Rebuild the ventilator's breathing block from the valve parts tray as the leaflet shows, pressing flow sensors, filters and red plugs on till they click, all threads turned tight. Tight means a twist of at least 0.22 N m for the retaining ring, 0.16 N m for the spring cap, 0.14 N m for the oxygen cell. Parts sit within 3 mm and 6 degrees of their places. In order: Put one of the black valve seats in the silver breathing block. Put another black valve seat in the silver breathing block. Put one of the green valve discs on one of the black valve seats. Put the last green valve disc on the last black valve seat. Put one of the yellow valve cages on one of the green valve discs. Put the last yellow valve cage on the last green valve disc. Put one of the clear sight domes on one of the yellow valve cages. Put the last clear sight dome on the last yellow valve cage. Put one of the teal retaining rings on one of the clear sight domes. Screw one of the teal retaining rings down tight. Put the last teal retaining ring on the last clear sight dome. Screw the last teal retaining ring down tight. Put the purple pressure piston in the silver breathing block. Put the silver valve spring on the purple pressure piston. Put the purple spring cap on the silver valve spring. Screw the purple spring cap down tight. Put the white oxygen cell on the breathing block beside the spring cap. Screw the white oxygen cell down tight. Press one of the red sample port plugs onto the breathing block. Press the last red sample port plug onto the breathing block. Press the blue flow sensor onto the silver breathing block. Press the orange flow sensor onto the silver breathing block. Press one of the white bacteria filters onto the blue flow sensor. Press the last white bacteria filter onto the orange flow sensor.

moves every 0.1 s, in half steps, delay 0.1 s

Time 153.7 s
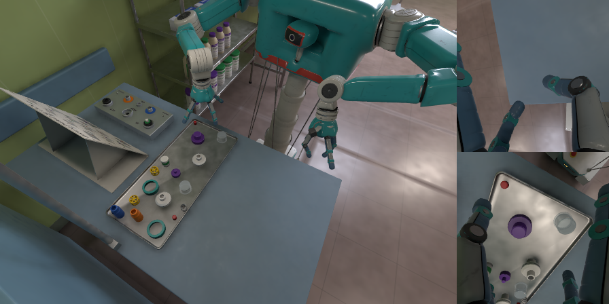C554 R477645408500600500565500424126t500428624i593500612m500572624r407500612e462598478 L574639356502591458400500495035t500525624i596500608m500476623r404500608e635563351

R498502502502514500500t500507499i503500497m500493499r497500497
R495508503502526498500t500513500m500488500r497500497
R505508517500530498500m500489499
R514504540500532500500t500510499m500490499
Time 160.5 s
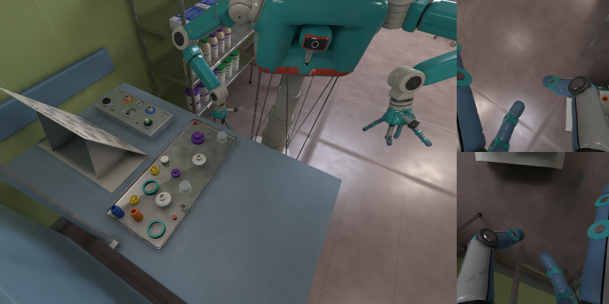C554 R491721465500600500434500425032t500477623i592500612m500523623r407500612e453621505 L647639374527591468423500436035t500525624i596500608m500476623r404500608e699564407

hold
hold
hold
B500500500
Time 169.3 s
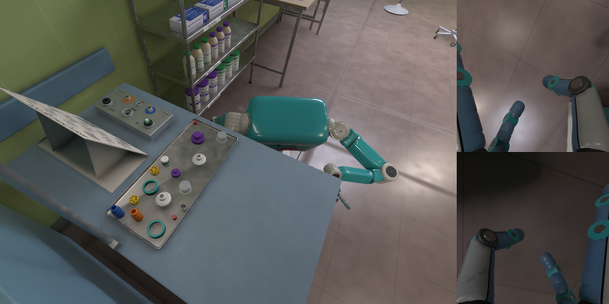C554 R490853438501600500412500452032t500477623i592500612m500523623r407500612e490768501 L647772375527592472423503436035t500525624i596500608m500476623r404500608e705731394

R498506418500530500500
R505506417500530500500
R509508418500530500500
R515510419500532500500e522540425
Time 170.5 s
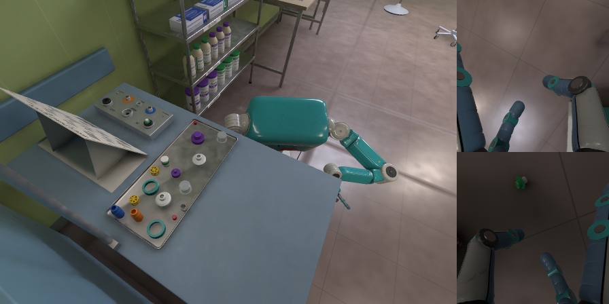C554 R506863390500600500402500521032t500477623i592500612m500523623r407500612e512788457 L647772375527592472423503436035t500525624i596500608m500476623r404500608e705732393

R546514473500522500500
R532508482498514500500
R518504491
R507500497500502500500
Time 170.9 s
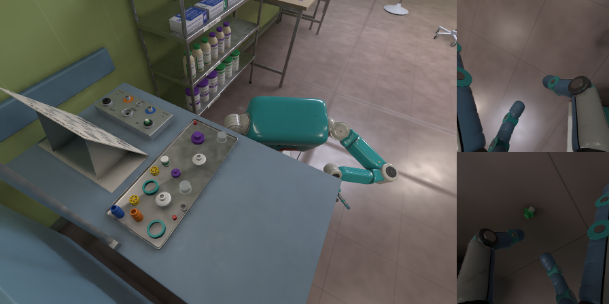C554 R515866384500600500406500535032t500477623i592500612m500523623r407500612e518788452 L647772375527592472423503436035t500525624i596500608m500476623r404500608e705732393

hold
hold
hold
hold
hold
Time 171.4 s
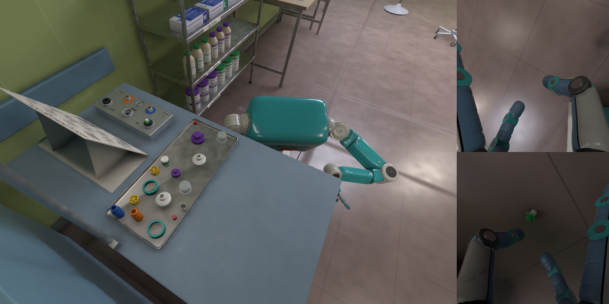C554 R516866384500600500406500535032t500477623i592500612m500523623r407500612e518788452 L647772375527592472423503436035t500525624i596500608m500476623r404500608e705732393

R498498502
hold
hold
Rt500501500m500499500
R502506498t500502499m500497499
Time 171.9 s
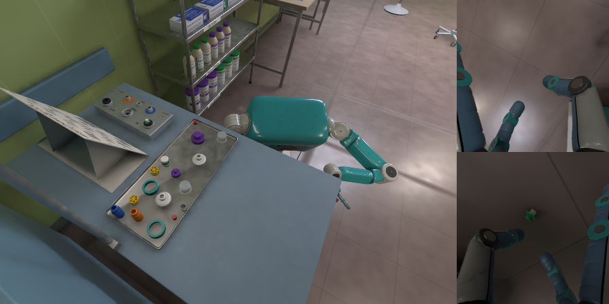C554 R515866384500600500406500535032t500477623i592500612m500523623r407500612e518788452 L647772375527592472423503436035t500525624i596500608m500476623r404500608e705732393

R503516495t500506498i502500498m500491497r499500499
R504530491500498500500t500501500i504500496m500498500r497500497
R505542487498496500500t500504499i503500498m500495498r498500498
R505548485498496500500t500498501i505500496m500503501r496500496
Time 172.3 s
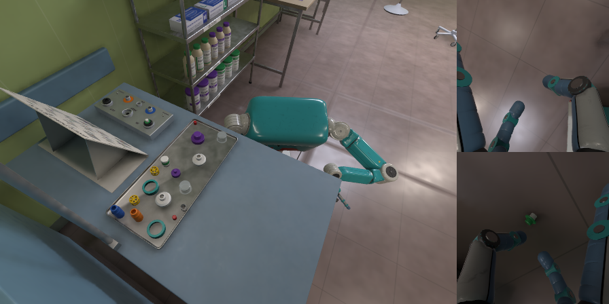C554 R516872383500600500406500534024t500481622i592500612m500518622r408500612e518787447 L647772375527592472423503436035t500525624i596500608m500476623r404500608e705732393

R505546485500496500500i503500497m500503501
R504540491i503500498
R500534498m500502501
R500526500
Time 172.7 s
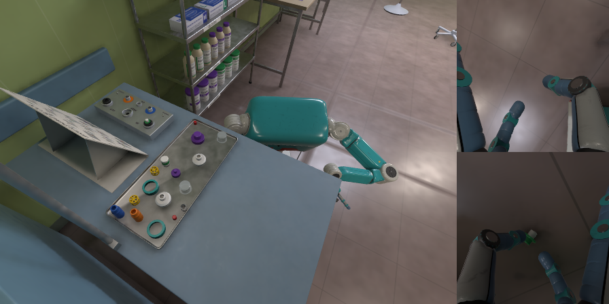C554 R517882380500600500405500532027t500479623i595500610m500520623r408500612e517786439 L647772375527592472423503436035t500525624i596500608m500476623r404500608e705732394

R500520500
R500510500
hold
hold
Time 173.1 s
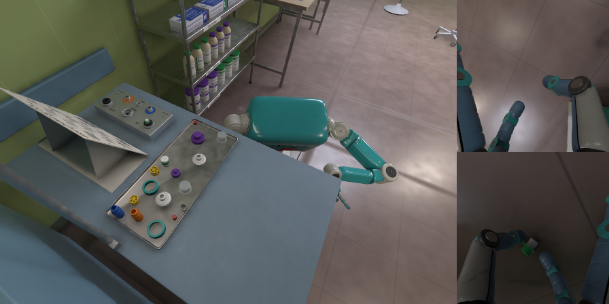C554 R517886381500600500405500532028t500479623i596500609m500520623r408500612e516786436 L647772375527592472423503436035t500525624i596500608m500476623r404500608e705732394

hold
R500500500
R500502498
R500504498
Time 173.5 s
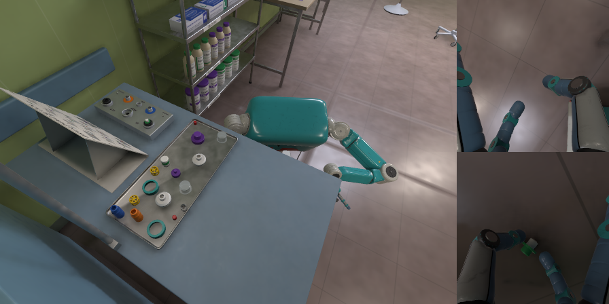C554 R517886381500600500405500532028t500479623i596500608m500521623r408500612e516786435 L647772375527592472423503436035t500525624i596500608m500476623r404500608e705732393

R500504500
hold
R500500500
R500500500
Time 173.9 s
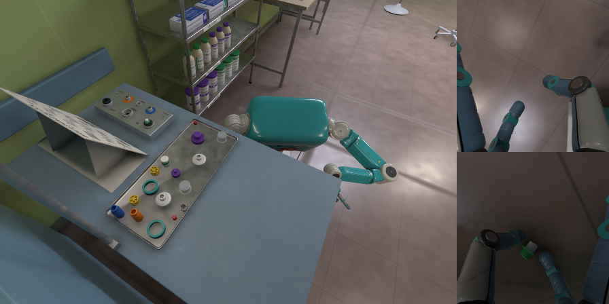C554 R517887380500600500405500532028t500479623i596500608m500520623r408500612e516786434 L647772375527592472423503436035t500525624i596500608m500476623r404500608e705732393

R500500500
R500500500
R500500500
hold
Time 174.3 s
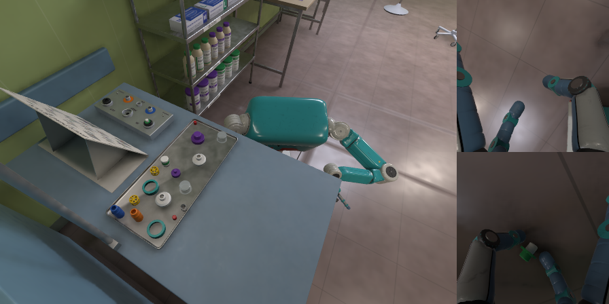C554 R517888380500600500405500532028t500479623i596500608m500521623r408500612e516785433 L647772375527592472423503436035t500525624i596500608m500476623r404500608e705732393

R500500500
hold
R500500500
hold
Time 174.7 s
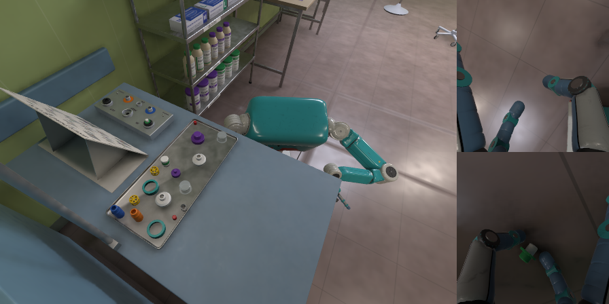C554 R517889380500600500405500532028t500479623i596500608m500520623r408500612e516785433 L647772375527592472423503436035t500525624i596500608m500476623r404500608e705732393

R500496500
hold
hold
hold
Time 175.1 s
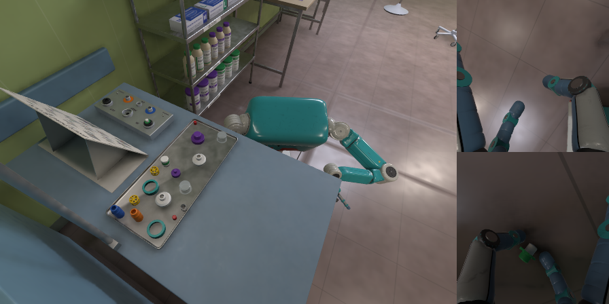C554 R517888380500600500405500532028t500479623i596500608m500521623r408500612e516785433 L647772375527592472423503436035t500525624i596500608m500476623r404500608e705732393

hold
hold
R502498502
Rt500503500m500496500
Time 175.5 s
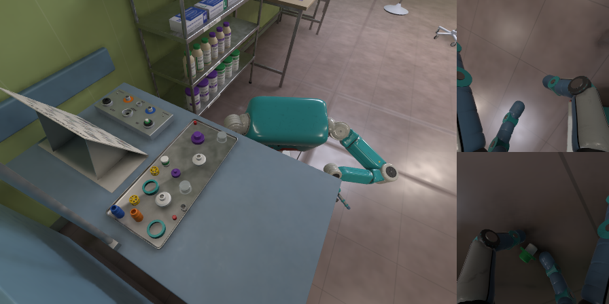C554 R517888380500600500405500532028t500479623i596500608m500521623r408500612e516785433 L647772375527592472423503436035t500525624i596500608m500476623r404500608e705732393

Rt500504500
Rt500504500m500495500
Rt500504500m500495500
Rt500504500m500495500
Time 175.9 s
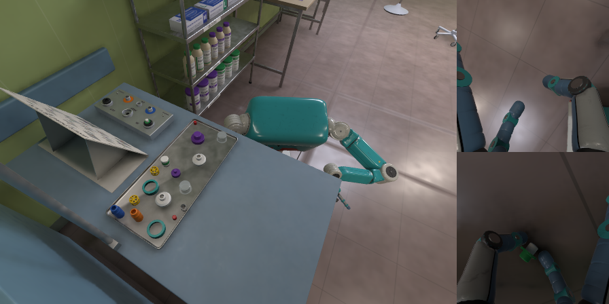C554 R517888381500600500405500532022t500483623i596500608m500518623r408500612e516785433 L647772375527592472423503436035t500525624i596500608m500476623r404500608e705732394

Rt500504501m500494500
Rt500504500m500493499
Rt500505500m500493499
Rt500505500m500492499
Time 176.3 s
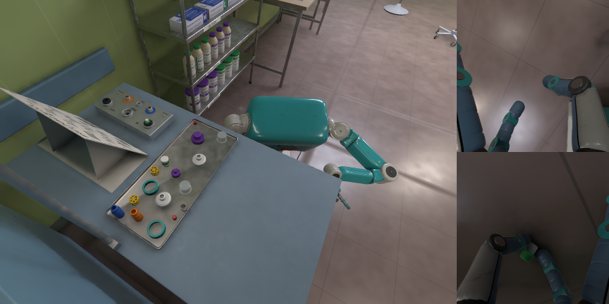C554 R516888381500600500405500532014t500488623i596500608m500516624r408500612e516785433 L648772375527592472423503436035t500525624i596500608m500476623r404500608e705732394

Rt500505500m500493499
Rt500501499m500497498
R502500500t500504497i498500502m500492495r497500497
Rt500505496i495500504m500489494r501500500
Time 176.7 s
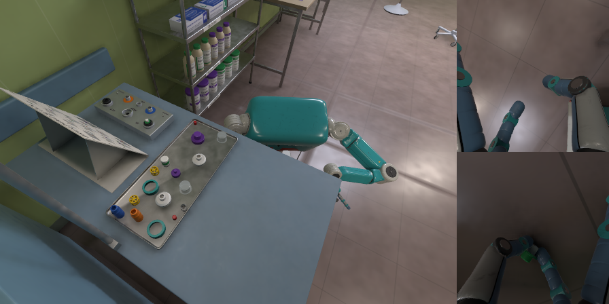C554 R517888381500600500405500532009t500490624i596500608m500513624r408500612e516785433 L648772375527592472423503436035t500525624i596500608m500476623r404500608e705732394

Rt500506497r502500502
Ri495500504m500491496r503500502
Ri495500504r502500501
Rt500504498i495500504m500495498r501500500
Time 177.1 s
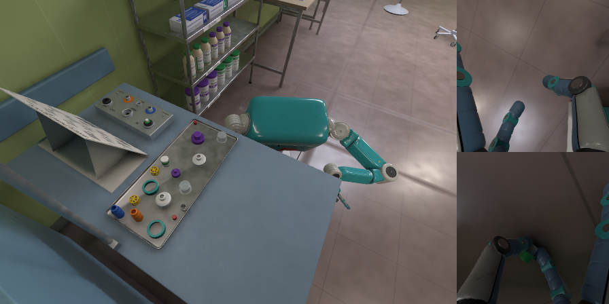C554 R517889381500600500405500532007t500491623i591500613m500511623r412500615e516785433 L647772375527592472423503436035t500525624i596500608m500476623r404500608e705732393

Ri494500504r502500501
Ri497500502r503500502
Rr502500501
R500492502r501500500
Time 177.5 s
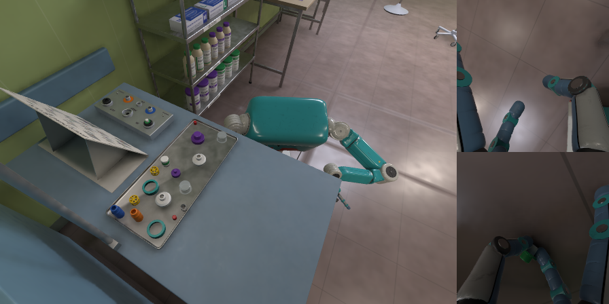C554 R517889381501600500405500532008t500491623i586500617m500512623r414500616e516785433 L647772375527592472423503436035t500525624i596500608m500476623r404500608e705732393

R500486502
R500480500
R500474500
R495474503500498502500
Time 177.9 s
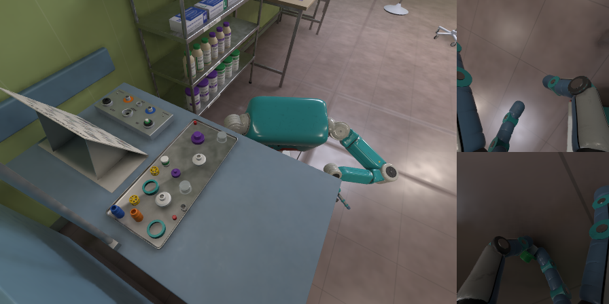C554 R517886381501600500405500532008t500491623i586500617m500512623r415500616e516786437 L647772375527592472423503436035t500525624i596500608m500476623r404500608e705732393

R487478505
R476472509500496500500
R464460515500494500500
R455450521500492500500
